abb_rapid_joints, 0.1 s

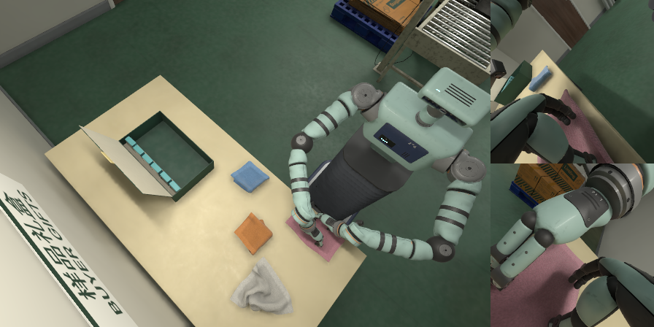R joints 72 28 -64 63 117 -68 -34, 554 -7 34, 0 0 -100, 1 100 0, 55, tips 12 6 105, 18 73 106, 3 73 106. L joints 73 37 -75 87 110 -55 -21, 473 -6 34, -1 0 -100, 1 100 0, 55, tips 13 -5 105, 18 -73 105, 4 -73 105. Torso joints 237. Base. Camera 964 -148 1257, -35 -23 -91, -68 73 7
T_ROB_R: MoveAbsJ [71.8,28.2,-63.6,63.0,117.2,-68.0,-34.0], vmax, fine, tool0;
T_ROB_R: g_MoveTo 54.9;
T_ROB_R: Set_thumb [12.3,5.7,104.9];
T_ROB_R: Set_index [17.5,73.2,105.8];
T_ROB_R: Set_middle [3.3,73.3,105.6];
T_ROB_L: MoveAbsJ [72.9,37.1,-74.8,87.3,109.8,-55.1,-20.9], vmax, fine, tool0;
T_ROB_L: g_MoveTo 55.4;
T_ROB_L: Set_thumb [12.7,-5.4,104.5];
T_ROB_L: Set_index [17.9,-73.3,105.3];
T_ROB_L: Set_middle [3.5,-73.4,105.4];
Set_torso [237.1];
Set_base [0.0,0.0,0.0];

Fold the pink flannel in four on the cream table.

T_ROB_R: MoveAbsJ [71.3,27.6,-63.6,62.2,116.8,-67.6,-34.9], vmax, fine, tool0;
T_ROB_R: g_MoveTo 55.4;
T_ROB_R: Set_thumb [12.4,5.6,104.9];
T_ROB_R: Set_index [17.5,73.4,105.8];
T_ROB_R: Set_middle [3.4,73.5,105.7];
T_ROB_L: MoveAbsJ [72.3,36.6,-75.0,86.8,109.1,-54.6,-21.3], vmax, fine, tool0;
T_ROB_L: g_MoveTo 55.9;
T_ROB_L: Set_thumb [12.3,-4.9,104.5];
T_ROB_L: Set_index [17.9,-73.5,105.3];
T_ROB_L: Set_middle [3.6,-73.6,105.4];
